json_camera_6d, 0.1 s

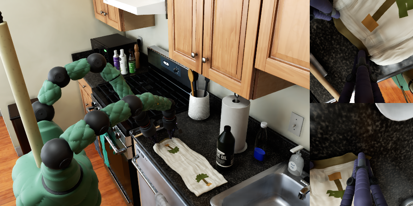R 99 200 1703, 10 77 62, 42 -60 68, 6. L 7 228 1664, 38 70 60, 34 50 -80, 3. Camera 1027, -5 -87 -49
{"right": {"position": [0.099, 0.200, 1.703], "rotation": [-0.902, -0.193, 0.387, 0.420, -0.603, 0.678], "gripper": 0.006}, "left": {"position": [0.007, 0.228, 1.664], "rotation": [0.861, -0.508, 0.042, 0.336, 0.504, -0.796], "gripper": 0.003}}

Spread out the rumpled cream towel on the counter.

{"right": {"position": [0.099, 0.200, 1.704], "rotation": [-0.902, -0.191, 0.388, 0.419, -0.608, 0.675], "gripper": 0.007}, "left": {"position": [0.005, 0.229, 1.665], "rotation": [0.863, -0.504, 0.041, 0.333, 0.505, -0.796], "gripper": 0.000}}
